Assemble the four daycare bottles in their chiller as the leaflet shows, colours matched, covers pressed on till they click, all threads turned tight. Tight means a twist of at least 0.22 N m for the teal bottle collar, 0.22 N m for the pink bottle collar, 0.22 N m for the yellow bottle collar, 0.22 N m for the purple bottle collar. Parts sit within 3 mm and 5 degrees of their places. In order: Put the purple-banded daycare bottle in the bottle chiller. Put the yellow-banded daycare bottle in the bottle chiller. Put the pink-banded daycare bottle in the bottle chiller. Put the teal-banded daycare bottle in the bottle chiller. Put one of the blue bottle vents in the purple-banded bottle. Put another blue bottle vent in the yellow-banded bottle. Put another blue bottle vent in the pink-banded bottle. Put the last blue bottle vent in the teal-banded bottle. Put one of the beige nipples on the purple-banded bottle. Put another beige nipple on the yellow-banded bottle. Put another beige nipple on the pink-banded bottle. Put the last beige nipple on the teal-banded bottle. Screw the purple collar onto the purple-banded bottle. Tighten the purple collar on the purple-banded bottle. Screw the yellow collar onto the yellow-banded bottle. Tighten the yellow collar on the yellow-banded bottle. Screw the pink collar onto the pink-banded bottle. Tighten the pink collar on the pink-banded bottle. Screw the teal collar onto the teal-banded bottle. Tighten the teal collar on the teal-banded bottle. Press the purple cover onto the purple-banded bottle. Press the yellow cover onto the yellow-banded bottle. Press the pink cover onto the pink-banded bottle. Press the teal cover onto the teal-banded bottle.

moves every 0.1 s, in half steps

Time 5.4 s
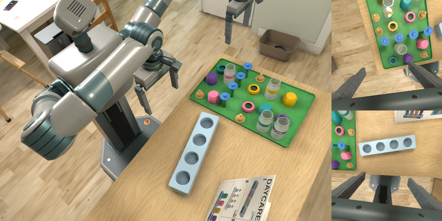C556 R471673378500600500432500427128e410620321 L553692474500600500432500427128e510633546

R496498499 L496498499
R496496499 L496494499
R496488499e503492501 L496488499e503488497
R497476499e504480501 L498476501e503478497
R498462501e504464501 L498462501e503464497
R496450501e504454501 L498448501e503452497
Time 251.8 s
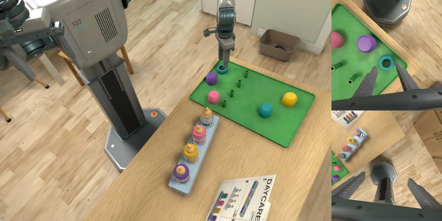C556 R404617369500600500401500484128e333571328 L540736475500600500479500598056e541630551

L496530500
L496546500
L495552498
L496548500
L496538500
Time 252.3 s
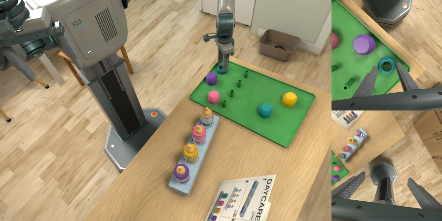C556 R405617369500600500401500484128e333571328 L540744474500600500479500598056e543632547

L496522500
hold
hold
L498500501500498500460
L498500501500498500460
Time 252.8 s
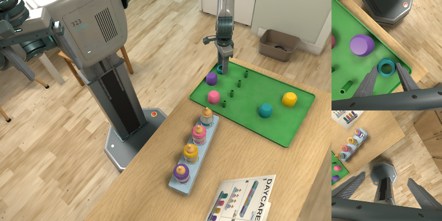C556 R404617369500600500401500484128e333571328 L540746474500600500479500598051e543633546

L498500501500500500460
L498500501500500500490
L498500501500500500490
L498500501500500500490
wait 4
L498484501500492500500
L497468499500484500500
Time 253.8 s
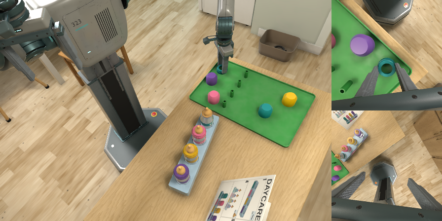C556 R404617369500600500401500484128e333571328 L540746474500600500477500597050e543633546

L495446491500470500500
L492434484500460500500
L486430473500452500500
L484432465500448500500
L481438456500448500500e519488472
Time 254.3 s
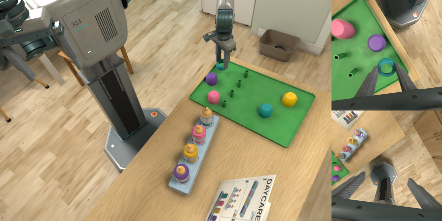C556 R404617369500600500401500484128e333571328 L538734470500600500450500587050e542631548

L480442449500448500500
L479446443500448500500
L478450441500446500500
L475456439500446500500
L474460437500446500500
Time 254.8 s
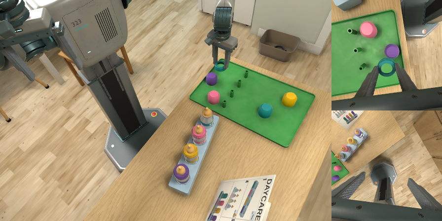C556 R404617369500600500401500484128e333571328 L534724459500600500423500563050e547629540

L472462433500446500500
L474466433500446500500
L474468430500448500500
L475470432500448500500
L474470430498448501500e524488417
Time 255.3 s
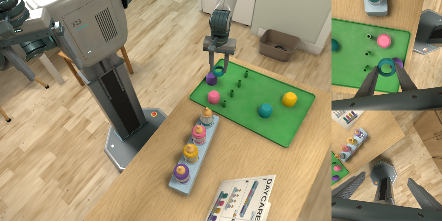C556 R404617369500600500401500484128e333571328 L530718446500600500405500532050e553628526

L473472431498446501500
L472474429498446501500
L472476429500446500500
L472476429500448500500
L473478428500448500500
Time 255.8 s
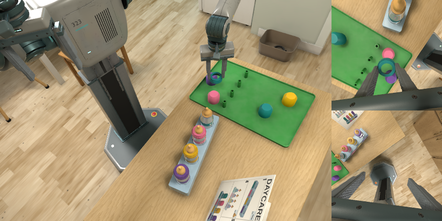C556 R404617369500600500401500484128e333571328 L525713432500600500400500496050e557627510

L473478428498446501500
L472478429498446501500
L472478429498446501500
L472478429500448500500
L473480428500448500500
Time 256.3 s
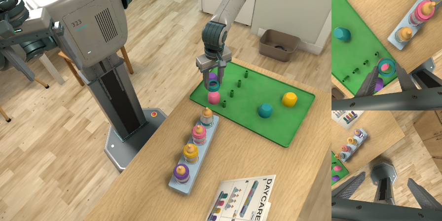C556 R404617369500600500401500484128e333571328 L520709417500600500408500461050e558626494

L473480428500446500500e494488415
L473480428500446500500
L473480426497448499500
L470480421497454499500
L466480414497462499500
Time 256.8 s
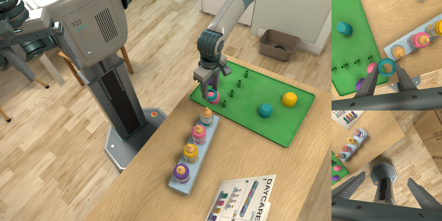C556 R404617369500600500401500484128e333571328 L515706403500600500427500432050e557624477

L468484413500474500500
L470492421
L477496444
hold
hold
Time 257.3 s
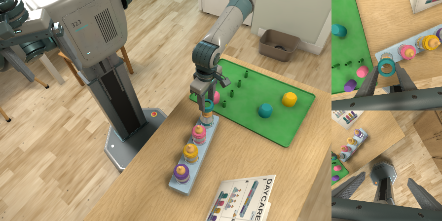C556 R404618368500600500401500484128e333571328 L511705390500600500433500426050e554624462

hold
hold
hold
hold
hold
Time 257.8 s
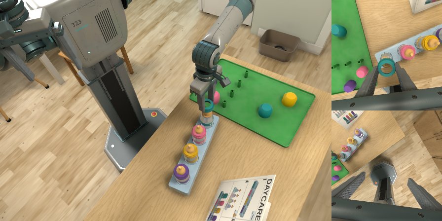C556 R404617369500600500401500484128e333571328 L511705390500600500433500426050e554624462

hold
L502498504
hold
hold
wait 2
L498520501
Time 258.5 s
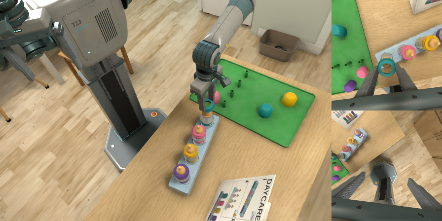C556 R404617369500600500401500484128e333571328 L511704390500600500433500426050e554624463

L498542501
L497560504e497530490
Re504500500 L497562504
L497550504
L499532503
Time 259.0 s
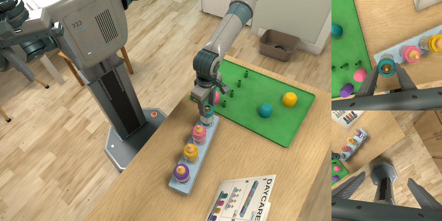C556 R404617369500600500401500484128e333571328 L511714390500600500433500426050e553628461

L499520503
L499512503
L498510501
L498510501
L498512501
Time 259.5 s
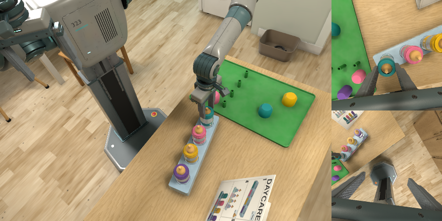C556 R404617369500600500401500484128e333571328 L511718390500600500433500426050e553630461

L499510503
L499506503
hold
hold
L498504501
L500506500500508500500
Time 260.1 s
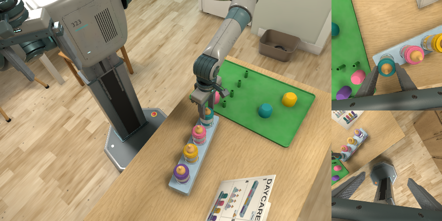C556 R404617369500600500401500484128e333571328 L511719390500600500433500426050e553631461

L500506500500546500500
L501506502500592500500
L499506503500628500500
L499506503500648500500
L499506503500654500500e498488492
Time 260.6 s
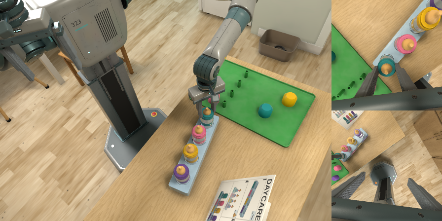C556 R404618369500600500401500484128e333571328 L511719390500600500404500473050e553630461

L499506503500656500500
L499506503500656500500
L499506503500656500500
L499506503500656500500e497488490
L499506503500656500500
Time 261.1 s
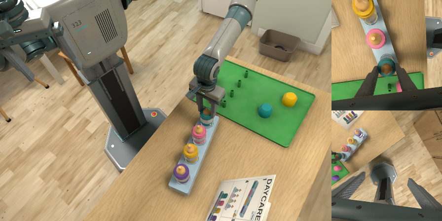C556 R404617369500600500401500484128e333571328 L511719390500600500428500570050e553628460

L499506503500656500500
L499506503500656500500
L499506503500658500500e498492492
L499506503500658500500
L499506503500658500500
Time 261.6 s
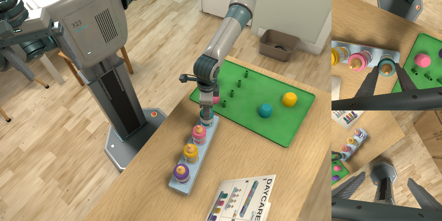C556 R404617369500600500401500484128e333571328 L511719390500600500525500597050e553625459

L499506503500656500500e499494494
L499506503500656500500
Re503500496 L499506503500656500500e498490492
L499506503500656500500
L499506503500648500500
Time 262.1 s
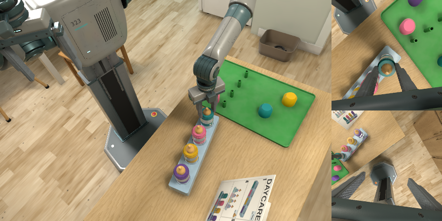C556 R404618369500600500401500484128e333571328 L511719390500600500596500527050e552623458

L499502503500610500500
L499498503500564500512
L499496503500528500500
hold
hold
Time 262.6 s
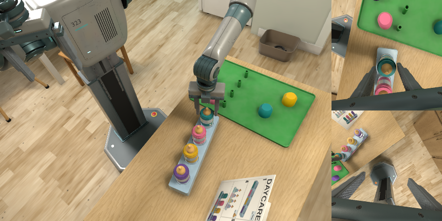C556 R404618368500600500401500484128e333571328 L511719390500600500598500479062e552623458

L499496503500494500500
L499498503500454500500e499500498
L499498503500408500500
L499500503500370500500
L499498503500354500500e500510500
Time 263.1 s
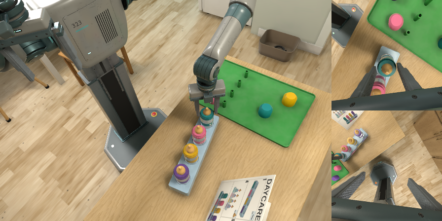C556 R404617369500600500401500484128e333572328 L511719390500600500599500516062e552623459

L499500503500348500500
L499498503499346498500
L499498503499344498500e502512499
L498498501499344498500
L499498503500344500500e501508497
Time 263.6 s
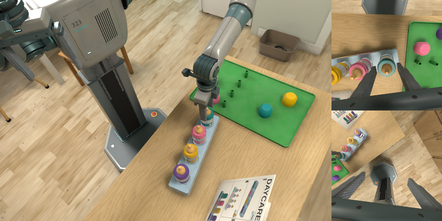C556 R404617369500600500401500484128e333571328 L511719390500600500537500593062e553625459

L499500503500346500500
L501498502500346500500
L500498500500346500500e500512500
L499498503500344500500
L499500503500344500500
